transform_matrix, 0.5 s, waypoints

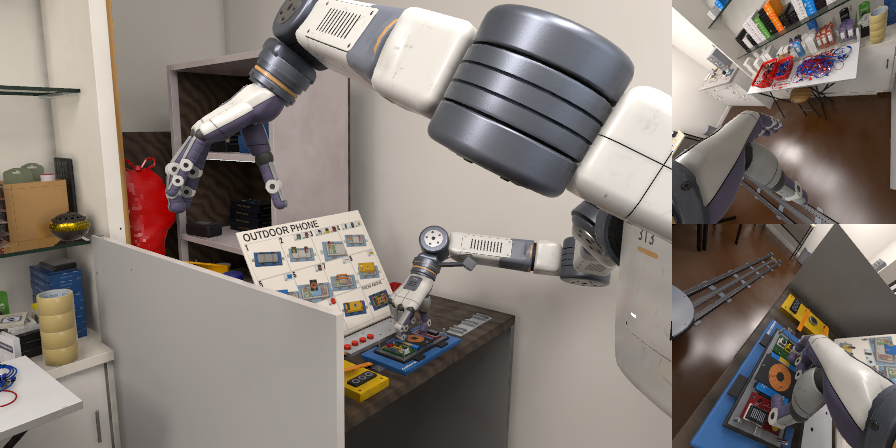R 314 -566 844, 0 0 -100, 69 73 0, 36, tips 16 12 111, 16 80 109, 6 45 63, -10 43 56, -22 42 51. L 618 -94 1225, 0 0 -100, -100 0 0, 96, tips 15 12 123, 21 -106 124, 4 -106 125, -13 -107 122, -28 -104 102. Base. Camera 498 531 1311, -1 -98 -18, -100 1 -1
right matrix: -0.725 0.689 0.001 0.314 0.689 0.725 -0.001 -0.566 -0.002 0.000 -1.000 0.844; gripper: 0.036; thumb: 0.016 0.012 0.111; index: 0.016 0.080 0.109; middle: 0.006 0.045 0.063; ring: -0.010 0.043 0.056; little: -0.022 0.042 0.051
left matrix: 0.001 -1.000 0.000 0.618 -1.000 -0.001 0.000 -0.094 0.000 0.000 -1.000 1.225; gripper: 0.096; thumb: 0.015 0.012 0.123; index: 0.021 -0.106 0.124; middle: 0.004 -0.106 0.125; ring: -0.013 -0.107 0.122; little: -0.028 -0.104 0.102
base: 0.000 0.000 0.000

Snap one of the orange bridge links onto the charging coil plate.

right matrix: -0.725 0.689 0.002 0.314 0.689 0.725 0.000 -0.566 -0.001 0.001 -1.000 0.852; gripper: 0.033; thumb: 0.016 0.015 0.109; index: 0.015 0.080 0.109; middle: 0.006 0.044 0.073; ring: -0.010 0.041 0.063; little: -0.021 0.039 0.056
left matrix: 0.001 -1.000 0.000 0.618 -1.000 -0.001 0.000 -0.093 0.000 0.000 -1.000 1.225
